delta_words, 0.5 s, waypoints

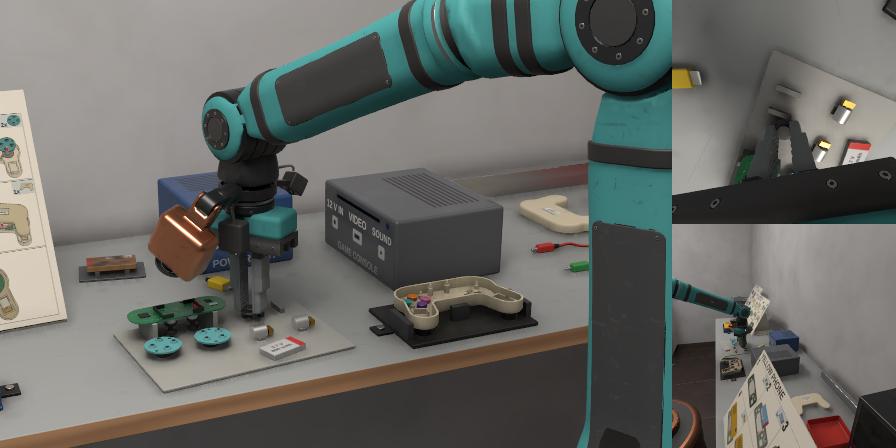R -103 513 1229, 0 100 0, 90 0 -44, 15. Camera 542, 0 32 95, 100 -1 0

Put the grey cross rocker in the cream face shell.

R up 20 close 2
